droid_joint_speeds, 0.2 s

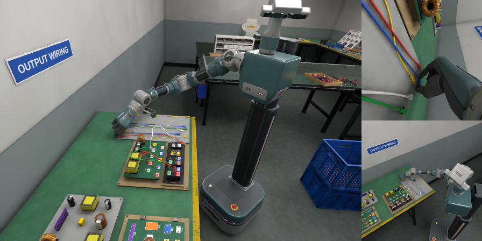R joints 31 49 -29 82 48 -39 -45, 670 -365 814, 49 -42 -76, 69 73 5, 9, tips 15 30 124, 15 63 125, 6 44 74, -10 40 66, -22 39 59. Torso joints 653. Base. Camera 942 457 1425, -55 -64 -54, -78 62 5

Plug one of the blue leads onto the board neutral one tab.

[-0.01, 0.01, 0.00, 0.01, -0.01, 0.00, 0.01, 0.91, -0.001, 0.009, -0.003, 0.001, -0.007, -0.002, 0.000, 0.000, 0.000, 0.000, 0.000, 0.000, 0.000, 0.000, 0.000, 0.000, 0.000, 0.000, 0.00]
